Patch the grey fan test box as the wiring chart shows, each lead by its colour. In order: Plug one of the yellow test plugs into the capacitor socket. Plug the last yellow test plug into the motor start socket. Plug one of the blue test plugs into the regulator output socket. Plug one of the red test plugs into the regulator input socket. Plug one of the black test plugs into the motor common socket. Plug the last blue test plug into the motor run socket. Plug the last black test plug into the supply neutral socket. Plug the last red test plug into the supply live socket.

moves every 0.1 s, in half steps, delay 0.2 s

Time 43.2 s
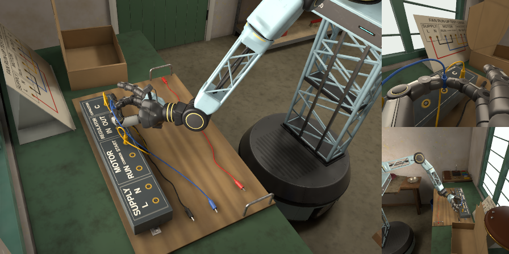C546 R451690451405521522523505597005t500483658i530594676m500511661r470594676e574576450

R497510501
R500508500
R503504499
Rt500509495m500484490
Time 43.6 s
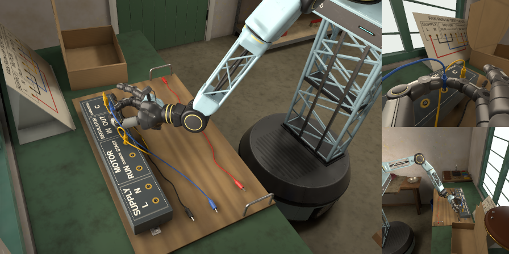C546 R450692451405521522523505597005t500483658i530594676m500511661r470594676e573577451

Rt500511494m500481488
Rt500513493m500479486
Rt500515491m500476483
Rt500516490m500474481
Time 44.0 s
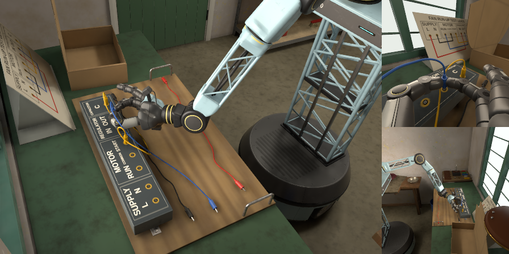C546 R450692451405521522523505597005t500483658i530594676m500511661r470594676e573578450

R500506500t500517489m500472480
R500510500
R500512500
R500514500
R500512500
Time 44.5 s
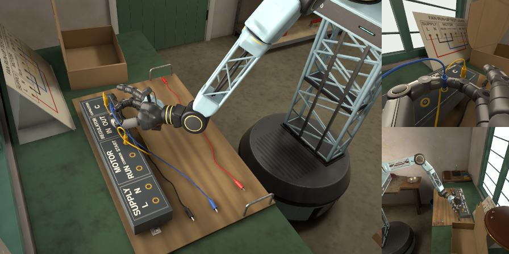C546 R450693451405521522523505597005t500483658i530594676m500511661r470594676e573579451

R500514500
R500518500
R503520499
R503518499
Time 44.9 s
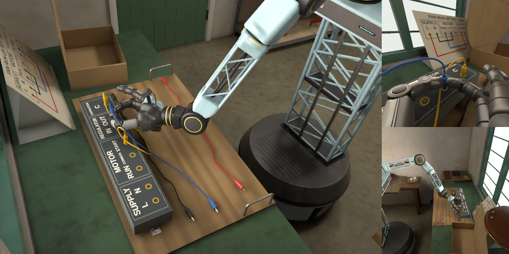C546 R450693451405520522523505597004t500483658i530594676m500511661r470594676e572580451

hold
hold
R503504499
R503500499
